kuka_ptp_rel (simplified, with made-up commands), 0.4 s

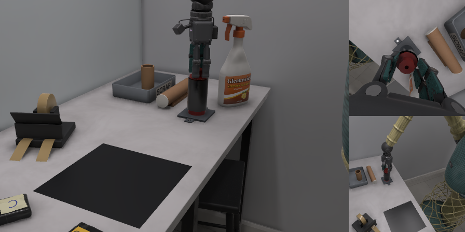R joints 135 -9 10 106 -3 -28 136, 708 -75 151, 0 -1 -100, 87 -50 0, 47. Torso joints 707. Base. Camera -91 628 440, 73 -56 -39, -60 -80 2

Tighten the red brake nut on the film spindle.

PTP_REL {A1 -1.89, A2 7.66, A3 6.38, A4 -0.24, A5 -19.66, A6 -2.61, A7 -31.84}
